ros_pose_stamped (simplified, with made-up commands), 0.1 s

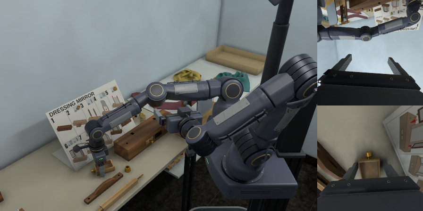R 657 -6 15, 0 0 -100, 41 -91 0, 74. L 340 133 427, 31 -94 -16, 95 30 7, 110. Base. Camera 398 975 983, -1 -84 -54, -100 1 0
right_pose: {position: {x: 0.6573, y: -0.0062, z: 0.0155}, orientation: {x: 0.978, y: 0.210, z: 0.000, w: 0.002}}
right_gripper: {position: 0.0742}
left_pose: {position: {x: 0.3399, y: 0.1329, z: 0.4274}, orientation: {x: 0.467, y: 0.600, z: -0.363, w: 0.539}}
left_gripper: {position: 0.1100}
base: {forward: 0.0000, left: 0.0000, turn_left: 0.000}

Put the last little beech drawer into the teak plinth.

right_pose: {position: {x: 0.6575, y: -0.0063, z: 0.0158}, orientation: {x: 0.978, y: 0.210, z: 0.001, w: 0.000}}
left_pose: {position: {x: 0.3399, y: 0.1331, z: 0.4273}, orientation: {x: 0.467, y: 0.600, z: -0.362, w: 0.539}}
